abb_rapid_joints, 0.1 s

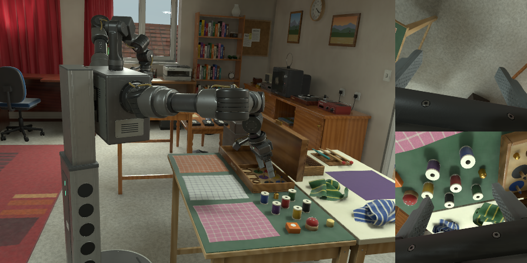R joints 115 72 -118 116 -73 -14 151, 484 -498 156, 34 -12 -93, 33 95 0, 89. L joints -8 134 15 130 -61 34 149, 355 423 317, 0 0 -100, 0 100 0, 110. Torso joints 699. Base. Camera -403 -1409 642, 51 82 -27, 86 -51 5
T_ROB_R: MoveAbsJ [115.2,71.6,-118.4,116.4,-72.7,-13.8,151.5], vmax, fine, tool0;
T_ROB_R: g_MoveTo 89.1;
T_ROB_L: MoveAbsJ [-8.0,134.0,15.1,130.2,-60.8,34.0,148.6], vmax, fine, tool0;
T_ROB_L: g_MoveTo 110.0;
Set_torso [699.0];
Set_base [0.0,0.0,0.0];

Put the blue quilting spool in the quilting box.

T_ROB_R: MoveAbsJ [109.3,70.4,-119.3,116.7,-67.2,-18.8,151.7], vmax, fine, tool0;
T_ROB_R: g_MoveTo 67.5;
T_ROB_L: MoveAbsJ [-7.9,134.0,15.1,130.2,-60.8,34.0,148.6], vmax, fine, tool0;
Set_base [0.2,0.0,0.0];
